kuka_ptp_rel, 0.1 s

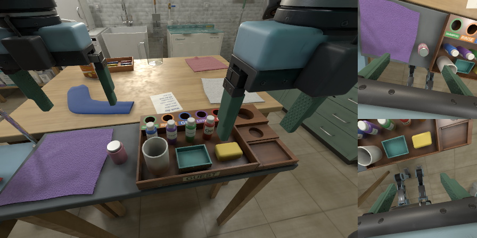R joints 154 38 -75 119 -52 106 -91, 351 -145 200, 0 0 -100, 0 -100 0, 93. L joints 156 33 -91 97 119 -102 67, 477 144 189, 0 0 -100, 0 -100 0, 110. Torso joints 279. Base. Head -9 42. Camera 234 -13 337, 73 -11 -67, -15 -99 0

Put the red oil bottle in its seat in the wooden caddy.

R: PTP_REL {A1 -1.04, A2 -0.49, A3 -0.75, A4 -2.37, A5 -2.08, A6 0.45, A7 -2.55}
R: GRIP(78.8)
L: PTP_REL {A1 0.00, A2 0.02, A3 0.00, A4 0.06, A5 0.00, A6 0.02, A7 0.04}
